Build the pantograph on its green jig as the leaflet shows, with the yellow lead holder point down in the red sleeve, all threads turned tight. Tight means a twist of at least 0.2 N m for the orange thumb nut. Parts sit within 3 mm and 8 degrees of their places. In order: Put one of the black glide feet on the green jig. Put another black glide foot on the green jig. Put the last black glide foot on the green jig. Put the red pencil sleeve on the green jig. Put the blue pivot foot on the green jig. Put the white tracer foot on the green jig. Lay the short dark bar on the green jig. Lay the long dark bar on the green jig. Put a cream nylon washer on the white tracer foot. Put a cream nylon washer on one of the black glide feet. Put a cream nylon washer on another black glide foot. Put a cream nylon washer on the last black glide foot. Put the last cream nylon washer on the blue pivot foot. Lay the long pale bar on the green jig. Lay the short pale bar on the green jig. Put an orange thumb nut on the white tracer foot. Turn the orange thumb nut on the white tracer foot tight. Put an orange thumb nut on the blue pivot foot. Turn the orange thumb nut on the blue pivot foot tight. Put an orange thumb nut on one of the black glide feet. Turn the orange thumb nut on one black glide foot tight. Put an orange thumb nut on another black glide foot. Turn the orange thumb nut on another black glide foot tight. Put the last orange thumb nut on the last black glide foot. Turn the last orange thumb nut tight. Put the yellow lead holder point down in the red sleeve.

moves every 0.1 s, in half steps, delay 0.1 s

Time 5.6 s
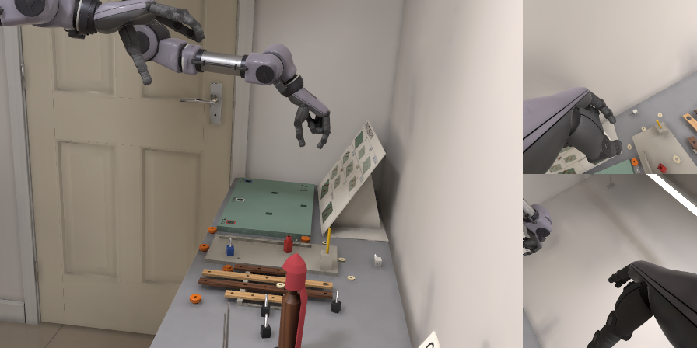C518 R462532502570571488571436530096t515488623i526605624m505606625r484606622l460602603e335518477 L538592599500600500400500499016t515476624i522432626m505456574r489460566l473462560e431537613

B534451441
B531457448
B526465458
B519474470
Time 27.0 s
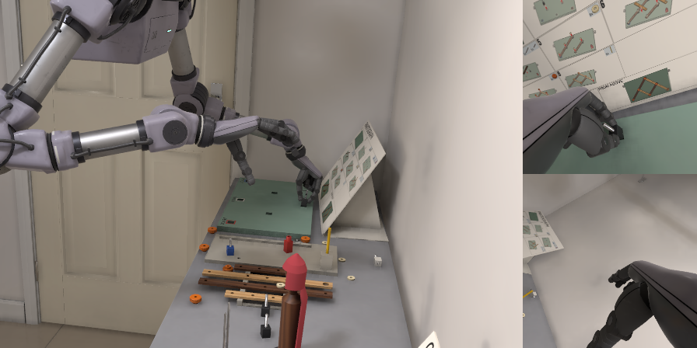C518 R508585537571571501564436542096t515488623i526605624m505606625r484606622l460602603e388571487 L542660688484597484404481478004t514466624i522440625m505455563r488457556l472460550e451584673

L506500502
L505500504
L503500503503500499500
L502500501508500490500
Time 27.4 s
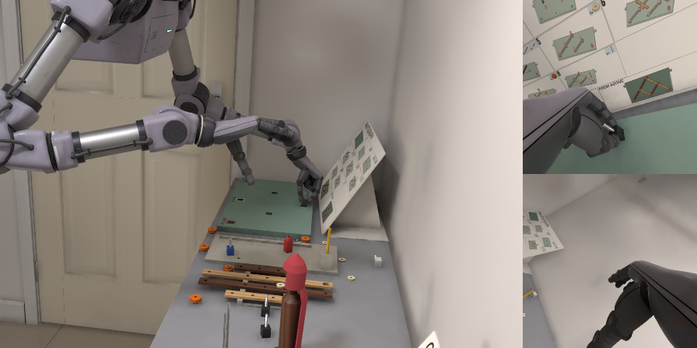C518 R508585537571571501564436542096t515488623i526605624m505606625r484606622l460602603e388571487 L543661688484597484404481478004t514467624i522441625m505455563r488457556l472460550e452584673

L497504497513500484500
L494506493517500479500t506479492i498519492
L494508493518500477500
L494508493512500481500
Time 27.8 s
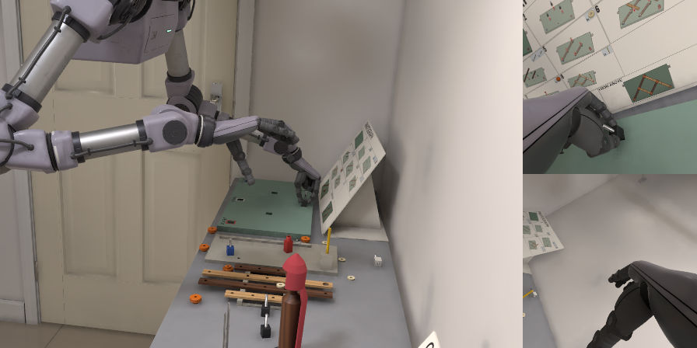C518 R508585537571571501564436542096t515488623i526605624m505606625r484606622l460602603e388571487 L542662688495600494403494476004t514467624i521441625m505455563r488457556l472460550e447585671

L496510494506500490500
hold
hold
L500502500501500498500
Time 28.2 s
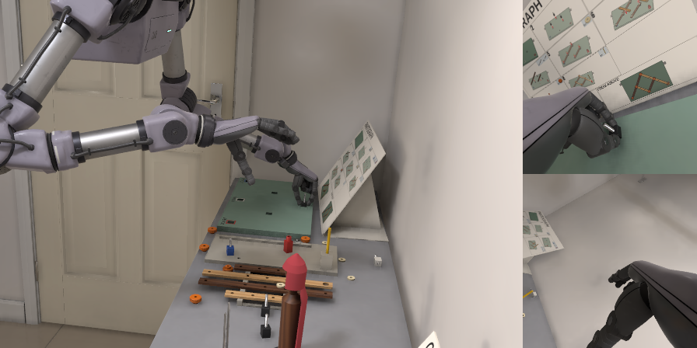C518 R508585537571571501564436542096t515488623i526605624m505606625r484606622l460602603e388571487 L542663687501600498403501476004t515467624i522441626m505455563r488457556l472460550e442587668

hold
hold
Li498521491
L500500500
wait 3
Lt505482494i499518493
Lt502492498i499508498
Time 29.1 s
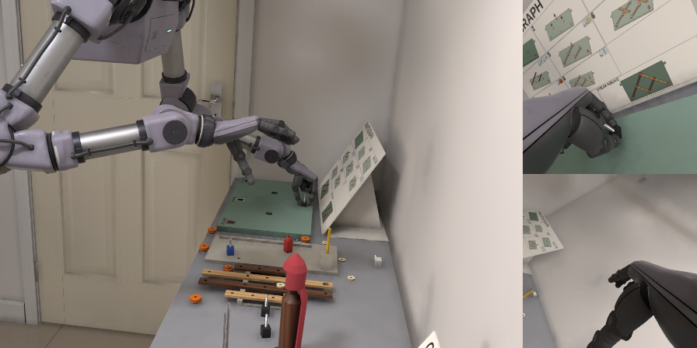C518 R508585537571571501564436542096t515488623i526605624m505606625r484606622l460602603e388571487 L541663687502600499403502477004t515467624i522441626m505455563r488457556l472460550e442587668

L501502498t500501500i500499500
hold
Lt500501500
Li500499500
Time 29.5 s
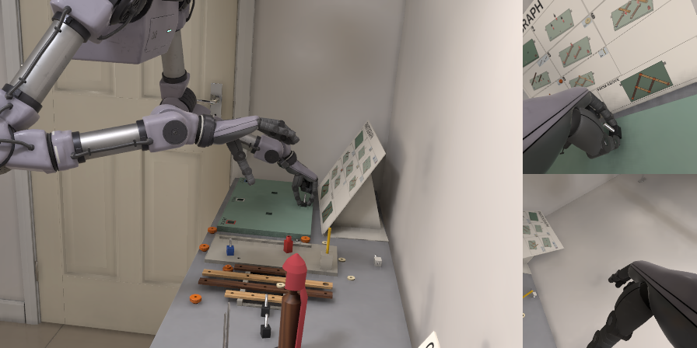C518 R508585537571571501564436542096t515488623i526605624m505606625r484606622l460602603e388571487 L542663687502600499403502477007t514468624i522439626m505455563r488457556l472460550e442587668

Lt500502500i500498500
Lt501507500i501494500m500501502r500501502l500501502
Lt501509500i501492499m500501506r500501505l501502505
Lt501509500i501492499m500502507r500501505l501503506
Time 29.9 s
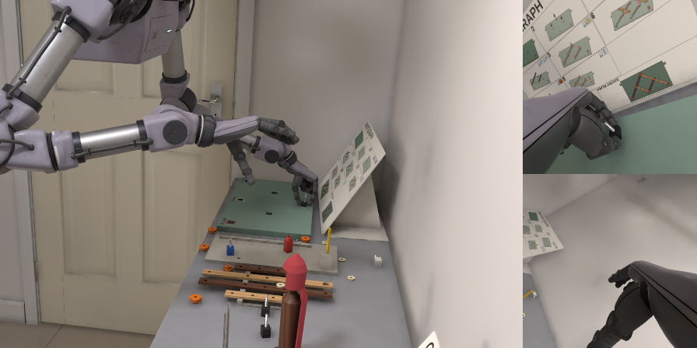C518 R508585537571571501564436542096t515488623i526605624m505606625r484606622l460602603e388571487 L542663687502600499403502477009t514470624i522437626m505456563r488457556l472460551e442587668

Lt500507500i500496500m500501507r500501505l500502505
Lt500505500i500500501m500500505r500501505l500501504
Lm500499504r500501505l500500503
Lt500503501i500501500
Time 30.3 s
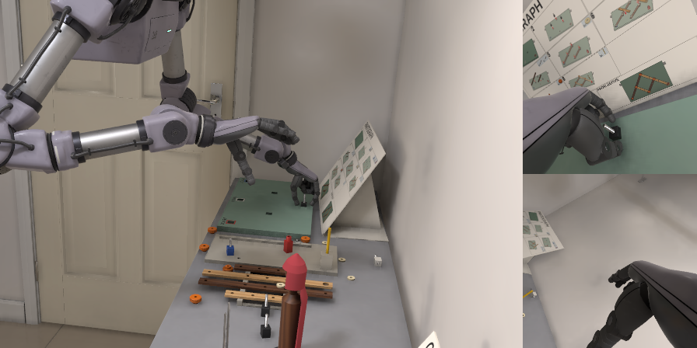C518 R508585537571571501564436542096t515488623i526605624m505606625r484606622l460602603e388571487 L542663687502600499403502476019t515477624i523430626m505457572r489459563l473463557e442587668

Lt500498500i500504499
Lt501489499i499512497m500500499r500500499l500500499
Lt501481496i498518495m500500497r500500497l500500497
Lt502478495i499518494
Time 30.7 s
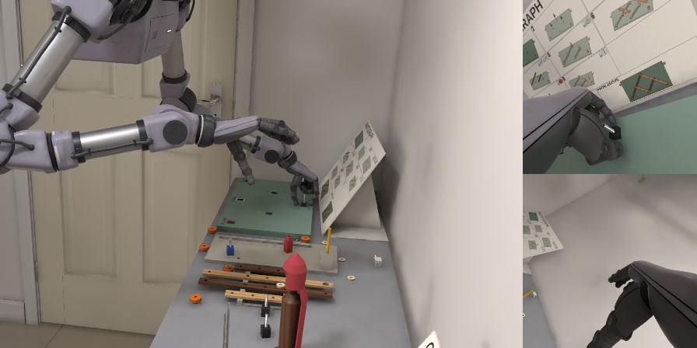C518 R508585537571571501564436542096t515488623i526605624m505606625r484606622l460602603e388571487 L542663687502600499403501476018t515478624i522435625m505456574r489460566l473463559e442587668

Lt499504501i501491502m500500502r500500501l500500502
Lt500507502i501488503m500500503l500500503
L500498500t500509502i501487503
L500480500t500508502i501495501
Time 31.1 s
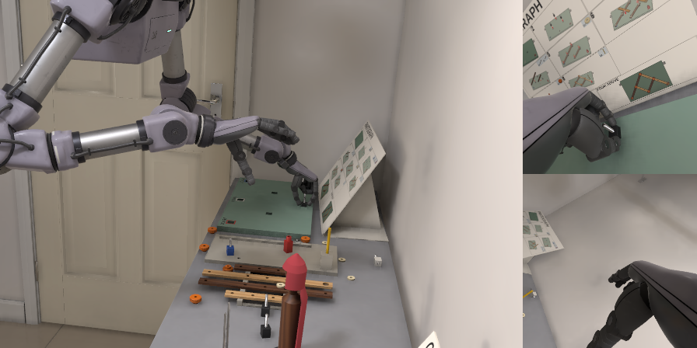C518 R508585537571571501564436542096t515488623i526605624m505606625r484606622l460602603e388571487 L542663687502600499403502476011t515471623i522435625m505457574r489460565l473463559e442587667

L498458499i500501500
L498432495500498500500t500499500i500503499
L496420483499494502500t500497499
L493428469501490503500
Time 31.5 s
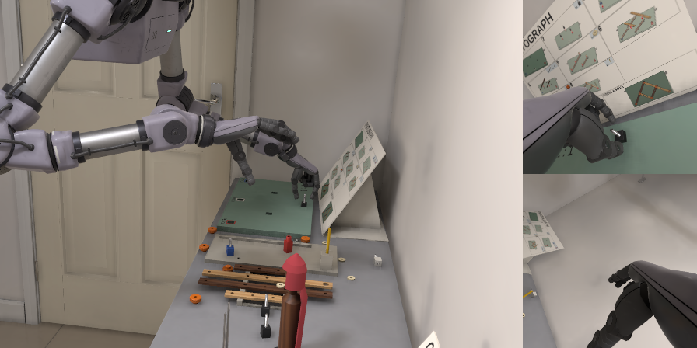C518 R508585537571571501564436542096t515488623i526605624m505606625r484606622l460602603e388571487 L541655686502600499403502476020t515478625i522431626m505456574r489460566l473462560e439586671

L490446455502484501500
L487472452500484500500
L489492459499486502500
L495500476499492502500
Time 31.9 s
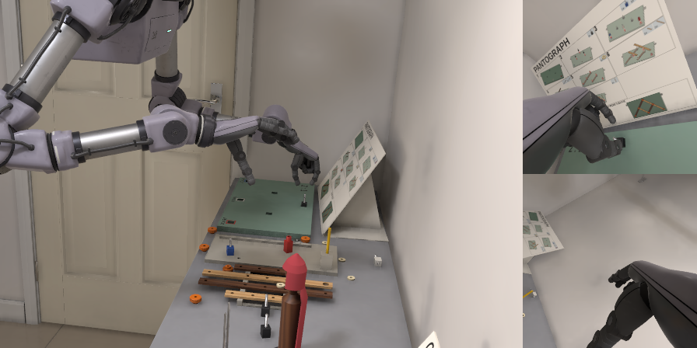C518 R508585537571571501564436542096t515488623i526605624m505606625r484606622l460602603e388571487 L539643678502600500406501466017t515476624i522432625m505456574r489460566l473462560e434587667

L501500492500496500500
hold
hold
hold
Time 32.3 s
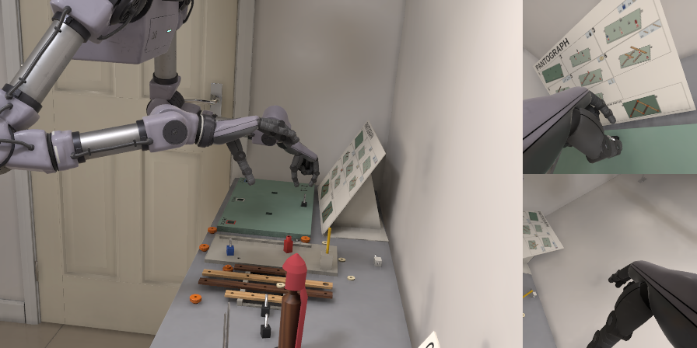C518 R508585537571571501564436542096t515488623i526605624m505606625r484606622l460602603e388571487 L539643675501600500407501462017t515476624i522432625m505456574r489460566l473462560e434588663

B499496498
L500500500 B498488493
B495478487
L499502493 B493468481
B490459477
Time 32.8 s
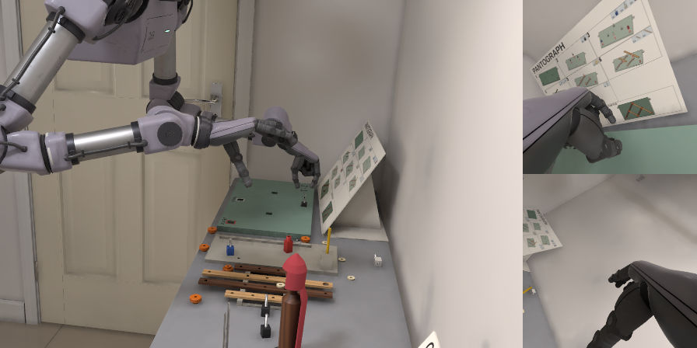C518 R506585532571571500565436541096t515488623i526605624m505606625r484606622l460602603e385571484 L539643669501600500407501464017t515476624i522432625m505456574r489460566l473462560e434588659

B489452472
B487444468
B485440465
B484435462
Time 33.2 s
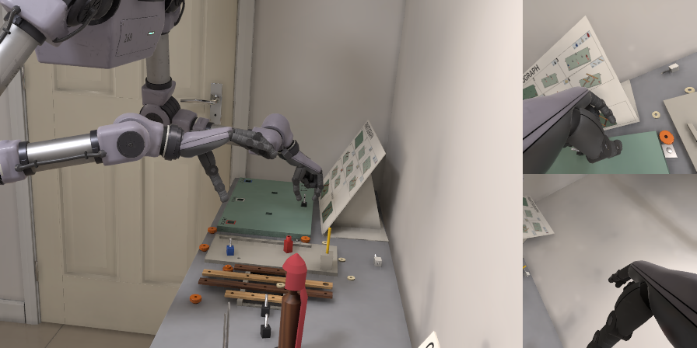C518 R495585506570571494568436536096t515488623i526605624m505606625r484606622l460602603e370571468 L539643640501600499404501472017t515476624i522432625m505456574r489460566l473462560e433588639

B483432460
B483432460
B483433461
B484435463
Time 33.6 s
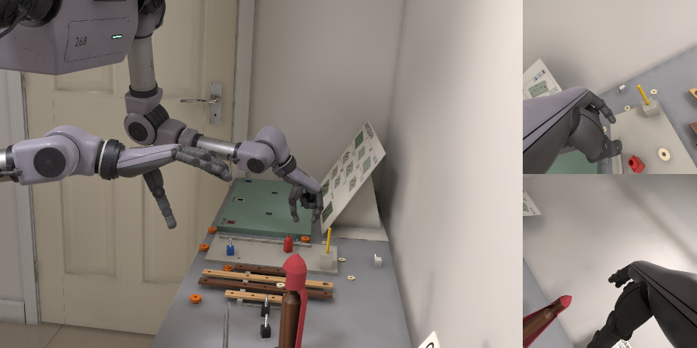C518 R475585471569571486571436528096t515488623i526605624m505606625r484606622l460602603e347571448 L534643599501600499401501483017t515476624i522432625m505456574r489460566l473462560e429588610

B485438464
B487443467
B488449470
B490458475
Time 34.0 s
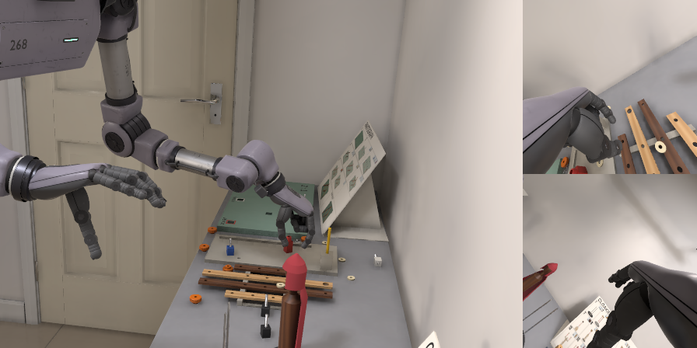C518 R453585440567571479574436520096t515488623i526605624m505606625r484606622l460602603e323571431 L526643562501600499400501494017t515476624i522432625m505456574r489460566l473462560e423588583

B492465479
B495474485
B497484491
hold
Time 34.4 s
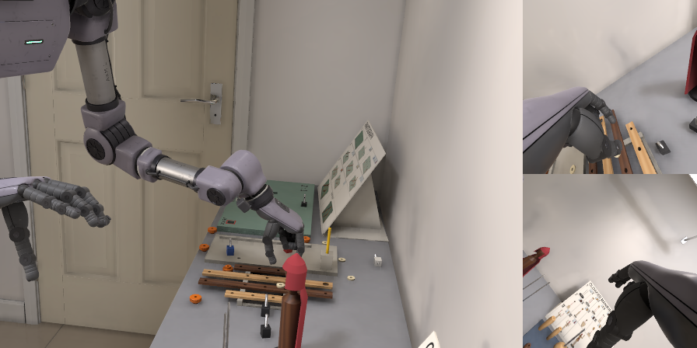C518 R439585424566571474575436515096t515488623i526605624m505606625r484606622l460602603e309571423 L519643540501600499400501500017t515476624i522432625m505456574r489460566l473462560e418588568

hold
hold
hold
hold
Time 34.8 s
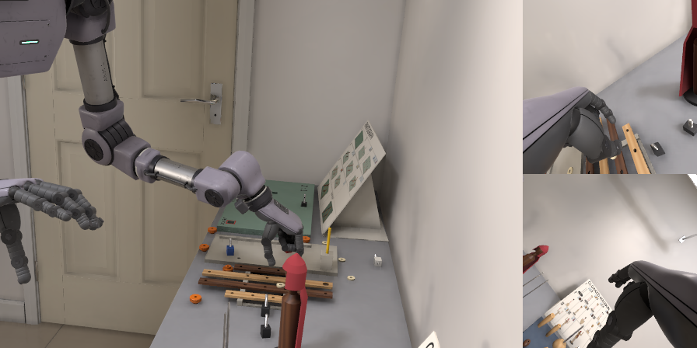C518 R438585423566571474575436515096t515488623i526605624m505606625r484606622l460602603e308571422 L519643539501600499400501500017t515476624i522432625m505456574r489460566l473462560e417588567

hold
L499500497
L486498481500492500500
L471500465502484501500
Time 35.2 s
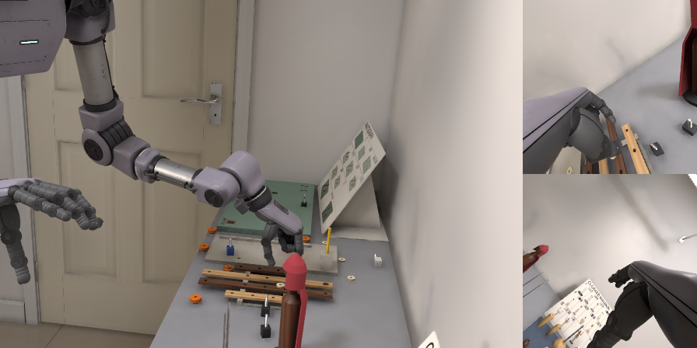C518 R438585423566571474575436515096t515488623i526605624m505606625r484606622l460602603e308571422 L519643539501600499400501500017t515476624i522432625m505456574r489460566l473462560e417588567

L464522455502482501500
L469542459501484503500
L480550475499488502500
L493542491500496500500
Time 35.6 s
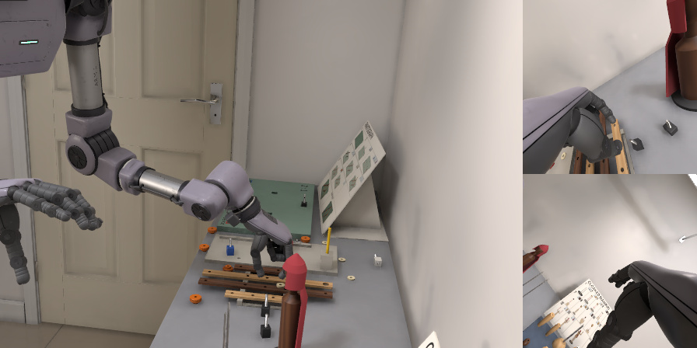C518 R438585423566571474575436515096t515488623i526605624m505606625r484606622l460602603e308571422 L512647531500600500401500489017t515476624i522432625m505456574r489460566l473462560e411591555

L498526499
hold
L500502500
hold
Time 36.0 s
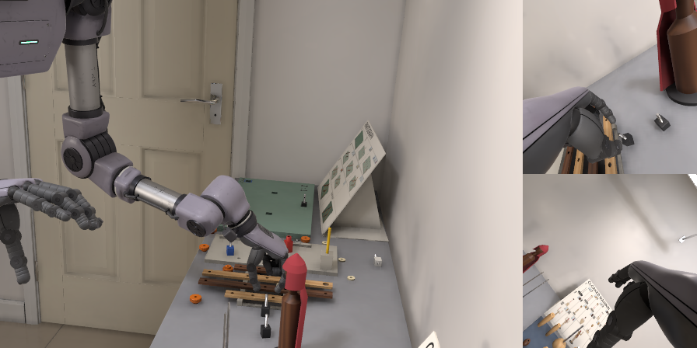C518 R438585423566571474575436515096t515488623i526605624m505606625r484606622l460602603e308571422 L511653529500600500401500487017t515476624i522432625m505456574r489460566l473462560e411592552

hold
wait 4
L500518500500498500500
L500536500500496500500
L500544500
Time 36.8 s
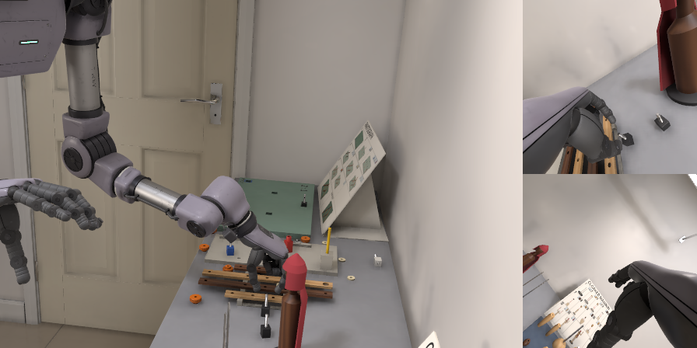C518 R438585423566571474575436515096t515488623i526605624m505606625r484606622l460602603e308571422 L511654530500600500401500486017t515476624i522432625m505456574r489460566l473462560e411592552

L500542500
L499536502
L498528499
L498514499
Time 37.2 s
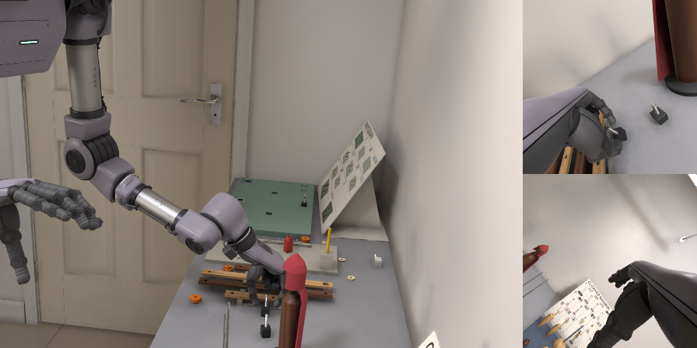C518 R438585423566571474575436515096t515488623i526605624m505606625r484606622l460602603e308571422 L511663530500600500401500485017t515476624i522432625m505456574r489460566l473462560e413592550

L500504500
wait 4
Lt500497500i500503500
Lt500494500i499506500
Lt500491500i499509500
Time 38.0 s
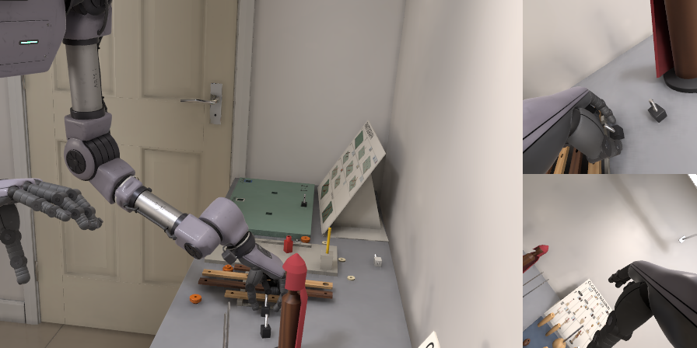C518 R438585423566571474575436515096t515488623i526605624m505606625r484606622l460602603e308571422 L511665530500600500401500485016t515475624i522432625m505456574r489460566l473462560e413592550

Lt500496500i500505500
Lt500496500i500505500
Lt500497499i499504499
Lt501488497i499512496m500500497r500500498l500500498
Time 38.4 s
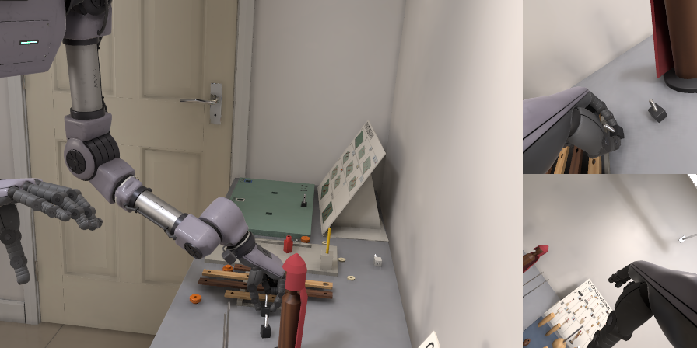C518 R438585423566571474575436515096t515488623i526605624m505606625r484606622l460602603e308571422 L511665530500600500401500485007t515469625i522439626m505456574r489460566l473462560e413592550

Lt502481493i498519492r500500497
Lt503479492i499520491m500500497l500500497
Lt503479492i498521491m500500497r500500497
Lt504480493m500500497r500500497l500500498
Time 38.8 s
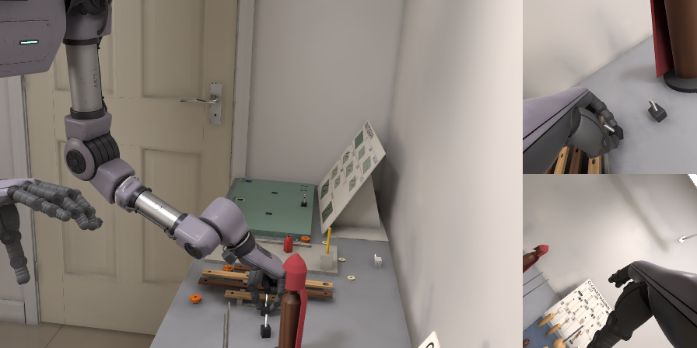C518 R438585423566571474575436515096t515488623i526605624m505606625r484606622l460602603e308571422 L511665530500600500401500485003t513467624i522441625m505456571r489459563l473462558e413592550

Lt505480493m500500497l500500498
Lt506480493m500500497r500500497l500500498
L500488500
L500464500m500500497r500499497l500499498
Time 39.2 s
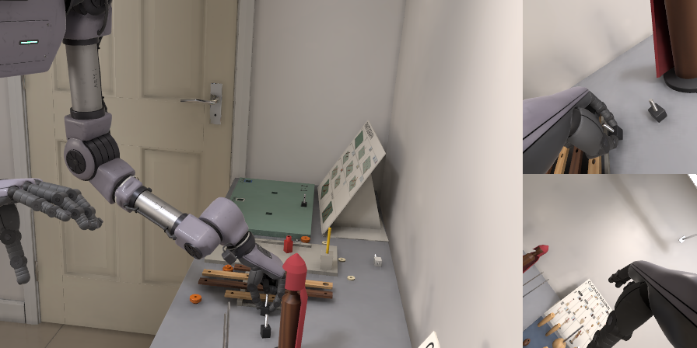C518 R438585423566571474575436515096t515488623i526605624m505606625r484606622l460602603e308571422 L511665530500600500401500485003t512466624i521441625m505456568r489459560l473462555e413592550

L507438509
L517420522500504500500t506480493m500500497r500499498l500499498
L531418541500508500500
L542430556498510499500
